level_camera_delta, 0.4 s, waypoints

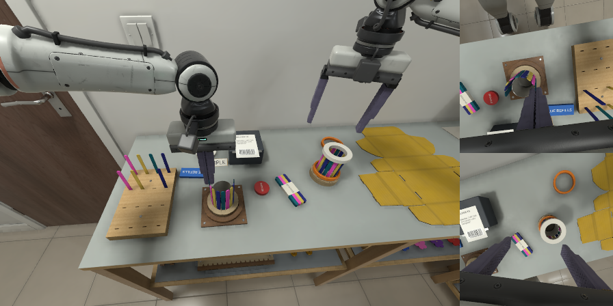R 272 274 381, 0 100 0, 93 0 -36, 108. L -53 373 275, 0 100 -1, -100 0 -7, 1. Base. Camera 1321, 0 72 70, 100 0 0

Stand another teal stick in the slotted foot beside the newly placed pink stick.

R500500500500500500500 L500506500500500500517 B499500500
